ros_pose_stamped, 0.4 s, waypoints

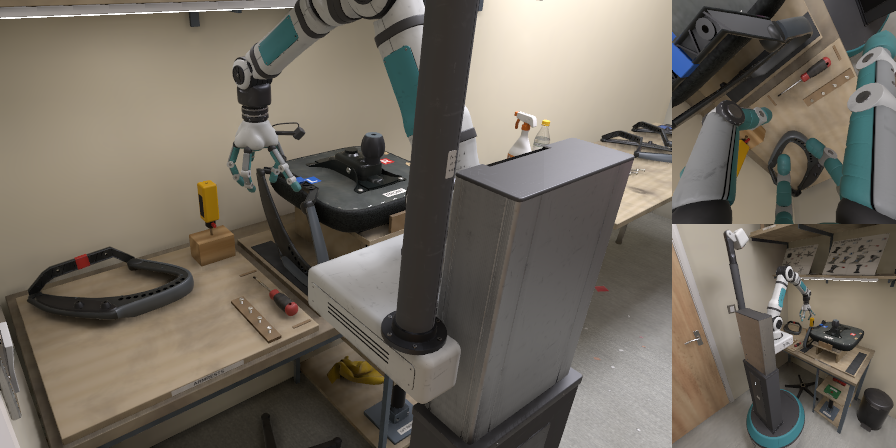R 582 76 313, 0 -1 -100, 0 100 -1, 58, tips 0 -36 147, 112 -36 130, 22 30 147, -22 30 147, -113 -37 129. Base. Camera -438 608 791, 71 -53 -46, -59 -81 2
pose: {position: {x: 0.5821, y: 0.0762, z: 0.3132}, orientation: {x: 0.000, y: -1.000, z: 0.003, w: 0.001}}
gripper: {position: 0.0580}
thumb: {thumb_x: 0.0000, thumb_y: -0.0363, thumb_z: 0.1468}
index: {index_x: 0.1116, index_y: -0.0363, index_z: 0.1304}
middle: {middle_x: 0.0221, middle_y: 0.0300, middle_z: 0.1468}
ring: {ring_x: -0.0221, ring_y: 0.0302, ring_z: 0.1469}
little: {little_x: -0.1127, little_y: -0.0369, little_z: 0.1293}
base: {forward: 0.0000, left: 0.0000, turn_left: 0.000}

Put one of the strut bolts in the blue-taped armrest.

pose: {position: {x: 0.5488, y: 0.1521, z: 0.2293}, orientation: {x: 0.000, y: -1.000, z: 0.000, w: 0.003}}
gripper: {position: 0.0261}
thumb: {thumb_x: 0.0000, thumb_y: -0.0220, thumb_z: 0.1468}
index: {index_x: 0.1131, index_y: -0.0368, index_z: 0.1296}
middle: {middle_x: 0.0126, middle_y: 0.0172, middle_z: 0.1469}
ring: {ring_x: -0.0131, ring_y: 0.0175, ring_z: 0.1470}
little: {little_x: -0.1126, little_y: -0.0369, little_z: 0.1294}
base: {forward: 0.0000, left: -0.0001, turn_left: 0.000}
